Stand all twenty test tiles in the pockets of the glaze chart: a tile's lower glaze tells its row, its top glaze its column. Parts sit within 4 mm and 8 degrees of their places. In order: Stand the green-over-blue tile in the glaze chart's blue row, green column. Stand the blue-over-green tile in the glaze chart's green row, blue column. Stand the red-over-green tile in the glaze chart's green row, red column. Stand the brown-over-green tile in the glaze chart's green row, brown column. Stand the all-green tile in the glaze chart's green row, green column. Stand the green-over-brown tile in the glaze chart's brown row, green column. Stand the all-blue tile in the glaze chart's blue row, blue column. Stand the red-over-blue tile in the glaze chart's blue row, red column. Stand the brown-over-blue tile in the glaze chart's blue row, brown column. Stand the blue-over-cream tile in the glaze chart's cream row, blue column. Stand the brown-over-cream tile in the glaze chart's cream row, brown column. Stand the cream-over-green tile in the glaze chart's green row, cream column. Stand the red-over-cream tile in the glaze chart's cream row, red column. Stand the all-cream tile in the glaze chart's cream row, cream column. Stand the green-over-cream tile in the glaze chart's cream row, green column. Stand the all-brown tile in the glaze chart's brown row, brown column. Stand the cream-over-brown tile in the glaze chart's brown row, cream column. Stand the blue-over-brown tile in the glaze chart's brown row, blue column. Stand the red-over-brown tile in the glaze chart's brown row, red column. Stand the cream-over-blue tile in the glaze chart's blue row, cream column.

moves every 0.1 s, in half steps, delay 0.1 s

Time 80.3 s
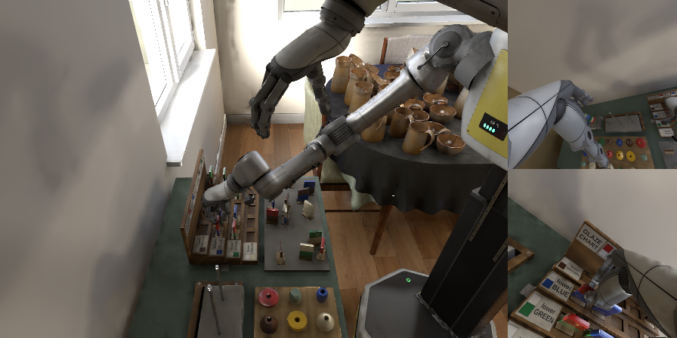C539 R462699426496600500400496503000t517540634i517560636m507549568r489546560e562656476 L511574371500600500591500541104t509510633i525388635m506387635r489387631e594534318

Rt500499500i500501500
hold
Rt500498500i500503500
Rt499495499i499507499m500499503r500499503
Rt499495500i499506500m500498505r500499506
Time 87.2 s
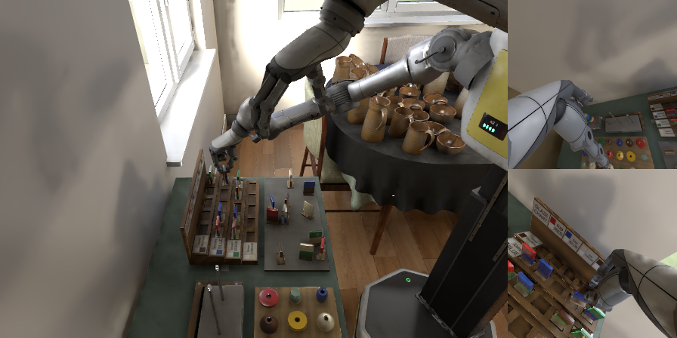C539 R465686470498600499401498489000t517540634i519559636m507548568r489546560e571644516 L511574371500600500591500541104t509510633i525388635m506387635r489387631e594534318

R496548498501520503500
R504536500502512501500
R505520498502506501500
hold
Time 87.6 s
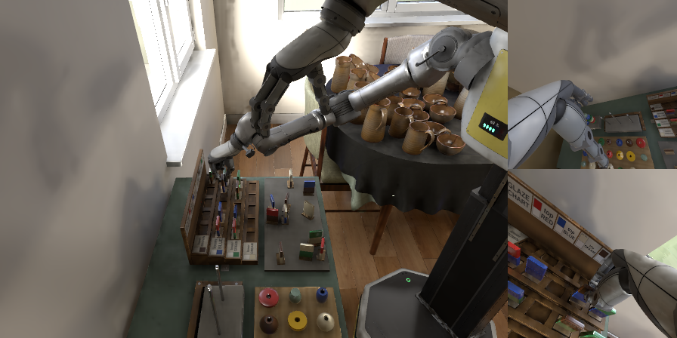C539 R463695471497600500400497503000t517540634i519559636m507548568r489546560e571650508 L511574371500600500591500541104t509510633i525388635m506387635r489387631e594534318

hold
hold
R503498499
R503498499500502500500
R503498499502506501500
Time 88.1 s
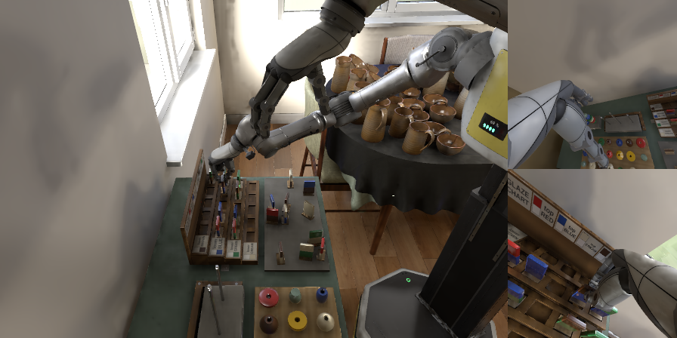C539 R463696471497600500400497504000t517540634i519559636m507548568r489546560e571651507 L511574371500600500591500541104t509510633i525388635m506387635r489387631e594534318

R503500499503508504500
R504502500505510504500
R504502502505510504500
R503504499
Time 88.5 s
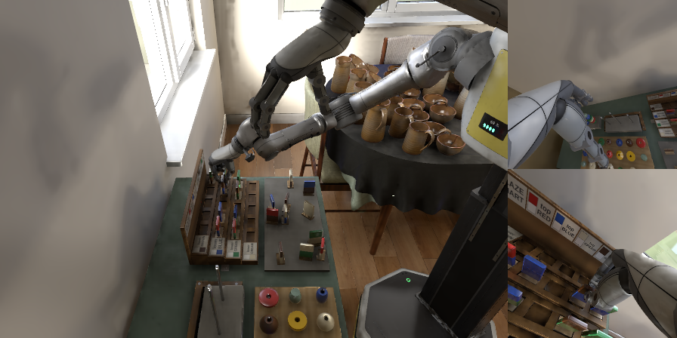C539 R463696471495600502401495509000t517540634i519559636m507548568r489546560e572652506 L511574371500600500591500541104t509510633i525388635m506387635r489387631e594534318

R503508499500502500500
R503508499
R503508499t503510497i501489496
R503508499t501504499i500496499
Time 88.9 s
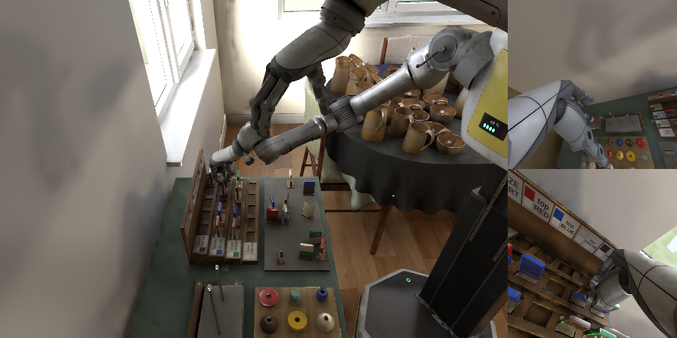C539 R463698471495600503401494512000t517540634i519559636m507548568r489546560e572653504 L511574371500600500591500541104t509510633i525388635m506387635r489387631e594534318

R503506499t500499500i500501500
R503502499
Rt500499500i500501500
hold
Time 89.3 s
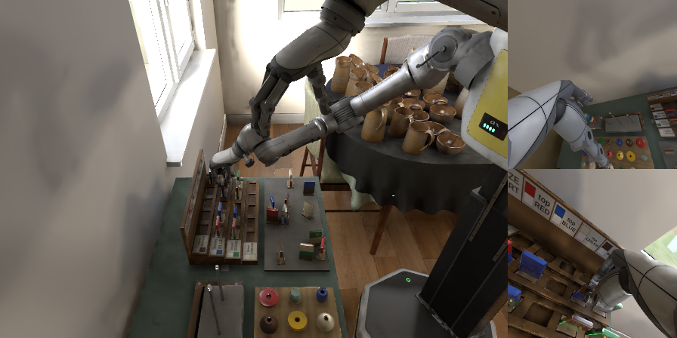C539 R463700471494600503401494512001t516538634i518560636m507548568r489546560e572654504 L511574371500600500591500541104t509510633i525388635m506387635r489387631e594534318

Rt500497500i500503500
Rt499494500i499507499m500499503r500499503
Rm500497505r500498506
Rt500498500m500499508r500497507
Ri499501500m500500505r500498507
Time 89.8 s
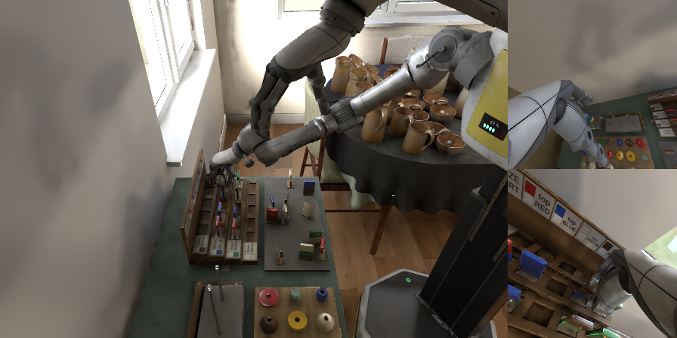C539 R463700471495600503401494512008t516533634i518566635m507547571r489545563e572654504 L511574371500600500591500541104t509510633i525388635m506387635r489387631e594534318

R503494499t500502500m500500503
R503488499m500500502r500500503
R503478499m500500502
R507466499t500501500i500498500m500501504
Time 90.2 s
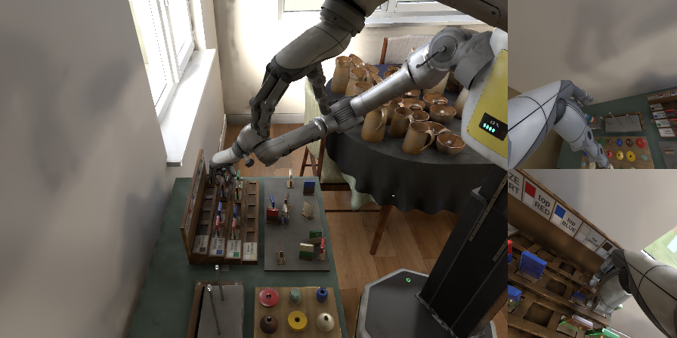C539 R463699471494600503401494512007t516534634i517567635m507546576r489543570e572654504 L511574371500600500591500541104t509510633i525388635m506387635r489387631e594534318

R515450496500498500500t500499500i500501500m500500503
R529446490500492500500t500499500i500501500m500500502
R554466479500484500500
R577494473498476499500
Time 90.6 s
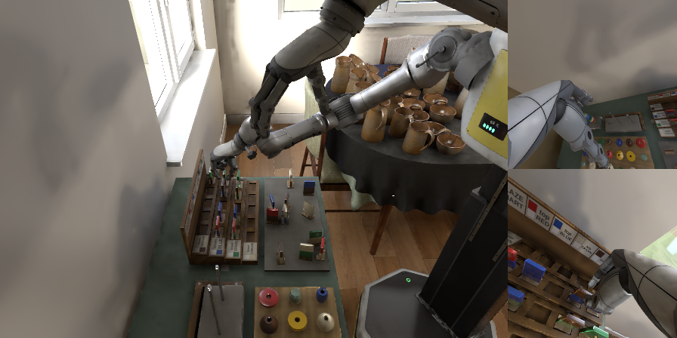C539 R466691470494600503401494509007t516533634i517568635m507547580r489543571e573652507 L511574371500600500591500541104t509510633i525388635m506387635r489387631e594534318

R593514467497472496500
R597520464499472497500
R597524464499474497500
R597526464497478496500
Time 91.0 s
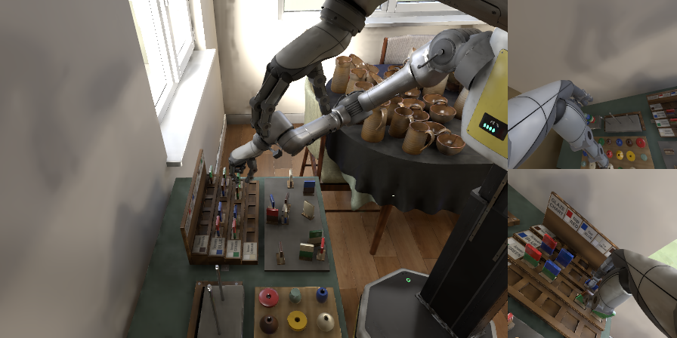C539 R483692464494600501401494491008t516533634i517568635m507547580r489543571e584655515 L511574371500600500591500541104t509510633i525388635m506387635r489387631e594534318

R592524466496486498500
R581520470498492499500
R557514479
R535508488
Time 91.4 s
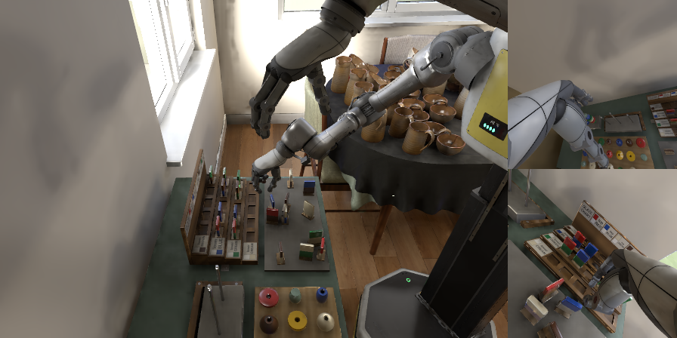C539 R502697457495600499402495480008t516533634i517568635m507547580r489543571e597658519 L511574371500600500591500541104t509510633i525388635m506387635r489387631e594534318

R516504494
hold
hold
hold
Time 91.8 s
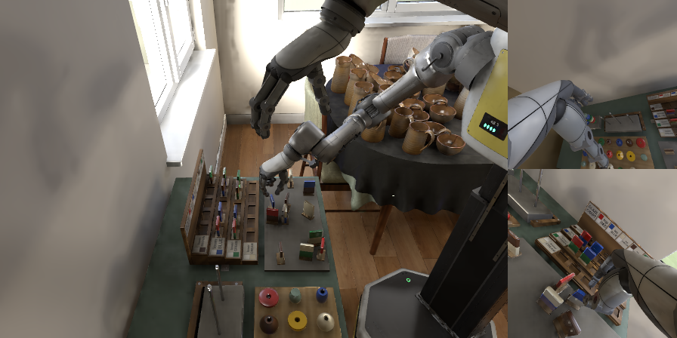C539 R506698456495600499402495480008t516533634i517568635m507547580r489543571e600660519 L511574371500600500591500541104t509510633i525388635m506387635r489387631e594535318

R503506499
R503516499t500501500i499499500
R503526499t501504500i500496500
R503528499e500504496
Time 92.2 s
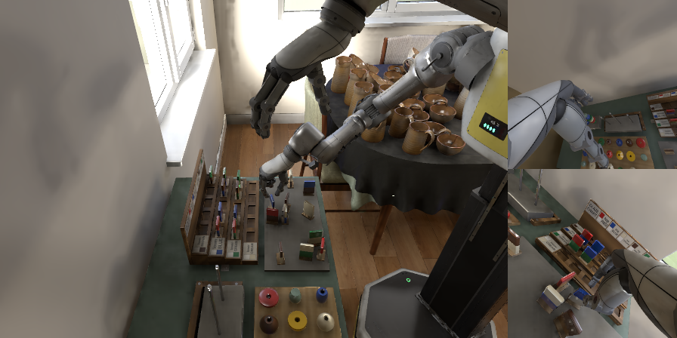C539 R506701456496600499402496480007t516534634i517567635m507547580r489543571e601660518 L511574371500600500591500541104t509510633i525388635m506387635r489387631e594534318

R503524499i501496500e499502497
R503514499t500503500i500496500e500502496
R503510499i500496500
R503506499t500503500i500496500
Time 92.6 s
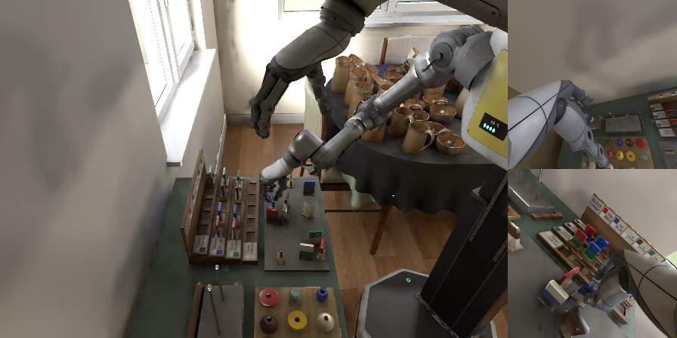C539 R506705456496600499402496480001t516537634i517563635m507547580r489543571e601661518 L511574371500600500591500541104t509510633i525388635m506387635r489387631e594534318

R503500499500500500500t500501500i500495500
R503498499t500503499i501495498
Rt501509497i502490496m500500497r500501497
Rt501515495i502487494r500500497
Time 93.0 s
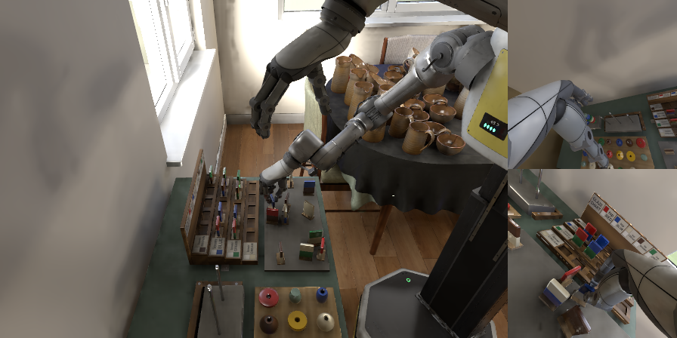C539 R506706456496600499402496480000t516538634i517560636m507547580r489543571e602661517 L511574371500600500591500541104t509510633i525388635m506387635r489387631e594534318

R503496499t501514495i502488495m500500496r500500497
R503484499t501514495i502487495m500500497r500500497
R503468499t501514495m500500497r500500497
R501444498500502500500t501513496m500500497r500500497
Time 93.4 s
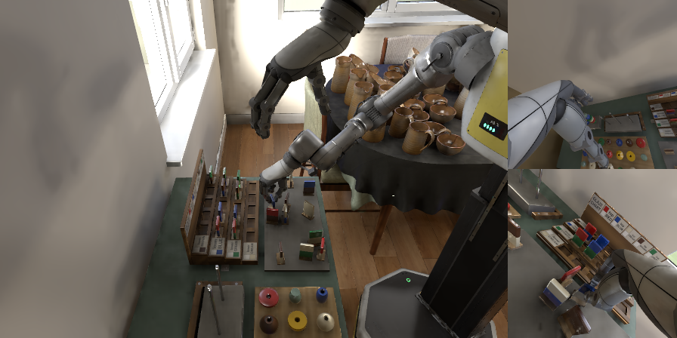C539 R506706456496600499402496480000t517540634i518559635m507547576r489544567e601661518 L511574371500600500591500541104t509510633i525388635m506387635r489387631e594534318

R498424495500504500500t501513496m500500497r500501497
R484416483500508500500t501513496m500500497r500501497
R466426470501514498500t501513496m500500497r500501497
R446460454501518498500t501513496m500500497r500501498
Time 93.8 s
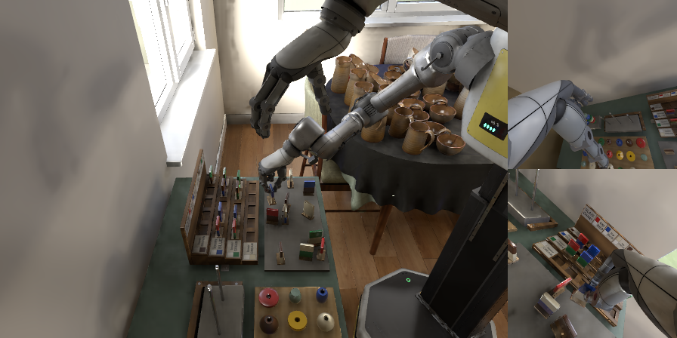C539 R504692454495600499402495483000t517540634i518559635m507547572r489544563e596658518 L511574371500600500591500541104t509510633i525388635m506387635r489387631e594534318

R434496444500520500500t501513496m500501497
R437534446500520500500t501513496r500502499
R452556457500518500500t501513495m500501498
R473560474501512503500t501513495e487514454
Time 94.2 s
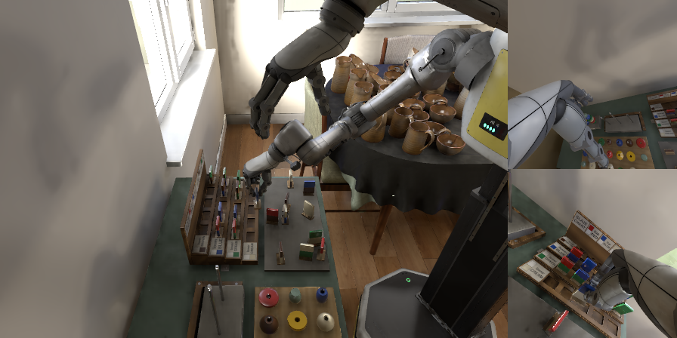C539 R492690444497600499400497497000t517540634i518559635m507548569r489546561e583661503 L510574371500600500591500541104t509510633i525388635m506387635r489387631e594534318

R490548489501506503500t501513496
R499534497t501513496
R503520499t501513496
R503508499t501513496
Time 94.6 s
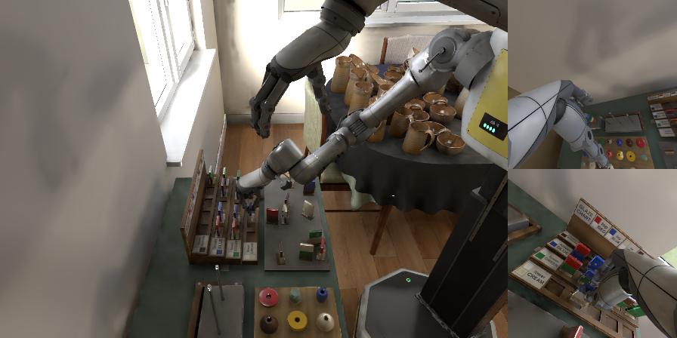C539 R487701441497600500400497503000t517540634i518559635m507548567r489547560e582664497 L511574371500600500591500541104t509510633i525388635m506387635r489387631e594534318

R503502499t501513495
Rt501513495
Rt501513495
R503496499500502500500t501513496
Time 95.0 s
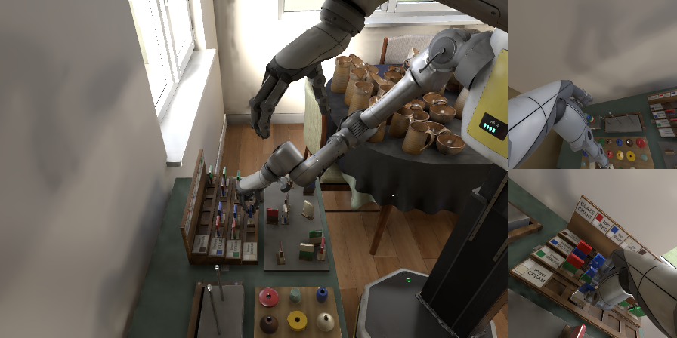C539 R487702441496600500400496502000t517540634i517559635m507548567r489547560e583664497 L511574371500600500591500541104t509510633i525388635m506387635r489387631e594534318

R504498497499504502500t501513496
R504502495501506503500t501513496
R504506497t501513496
R503506499t501513496
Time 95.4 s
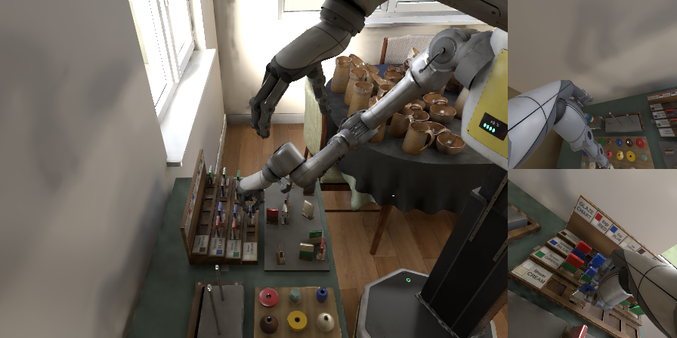C539 R488703440496600500400496505000t517540634i518559635m507548567r489547560e583665496 L511574371500600500591500541104t509510633i525388635m506387635r489387631e594534318

R503506499t501513495
R503508499t501510497i502490497
R503508499t500503499i500497499
R503506499t500499500i500500499
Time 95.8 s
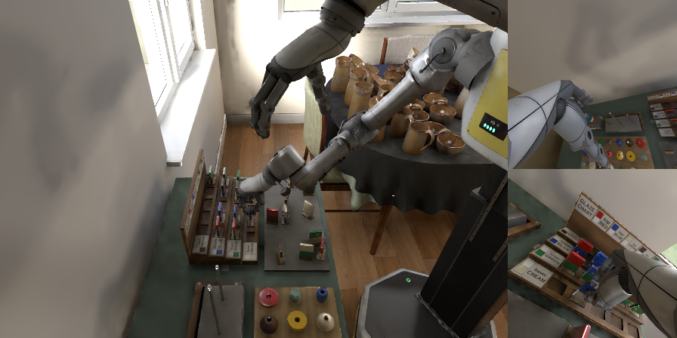C539 R488705440495600500400495506000t517540634i517560635m507548567r489547560e584665495 L511574371500600500591500541104t509510633i525388635m506387635r489387631e594534318

R503502499i500501500
Rt500499500
Ri500501500
Rt499497500i499502500
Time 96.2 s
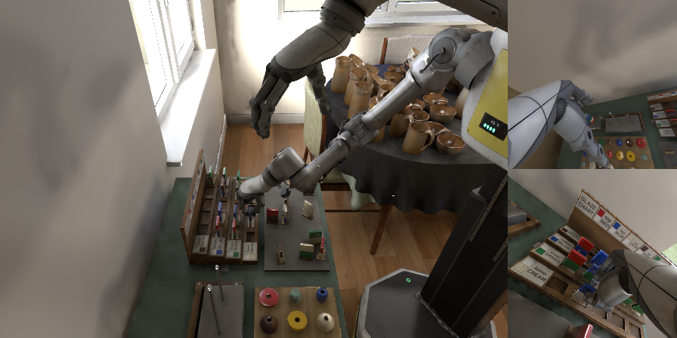C539 R487706440496600500400496506001t517538634i517562636m507548567r489547560e584665495 L511574371500600500591500541104t509510633i525388635m506387635r489387631e594534318

Rt499496500i499504499
Ri499504500m500500501r500499501
Rt500499500i500504500m500499505r500498505
Rm500497506r500497507
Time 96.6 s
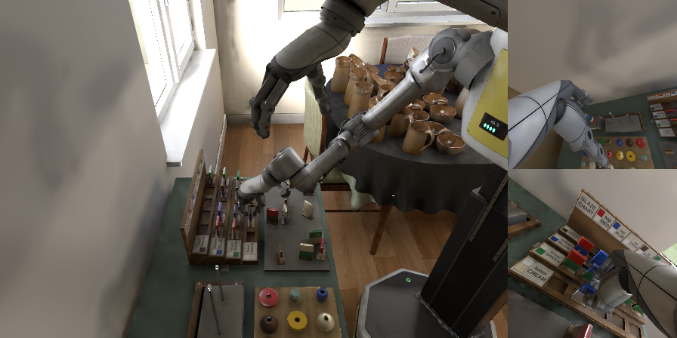C539 R488706440496600500400496506006t516535634i517565635m507548568r489547561e584665495 L511574371500600500591500541104t509510633i525388635m506387635r489387631e594534318

R503494499i500501500m499499507r500498507
R503486499t500499500r500499506
R503474499m500500503
R507460495m500500502
